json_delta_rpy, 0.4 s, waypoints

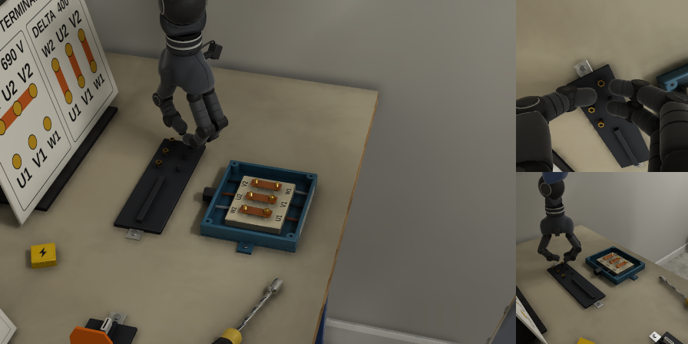R 870 -217 841, 0 0 -100, -100 7 0, 13, tips 0 -18 159, 15 18 160, -15 17 160. Base. Camera -25 680 1718, 50 -62 -60, -77 -64 2

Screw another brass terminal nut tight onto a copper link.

{"arm": {"position": {"x": 2.2, "y": -0.9, "z": -20.1}, "rotation": {"roll": 0.0, "pitch": 0.0, "yaw": -0.1}, "thumb": {"thumb_x": 0.0, "thumb_y": -0.3, "thumb_z": 0.0}, "index": {"index_x": 0.0, "index_y": 0.2, "index_z": 0.5}, "middle": {"middle_x": 0.0, "middle_y": -0.3, "middle_z": -0.1}}, "base": {"forward": -0.1, "left": 0.2, "turn_left": 0.0}}
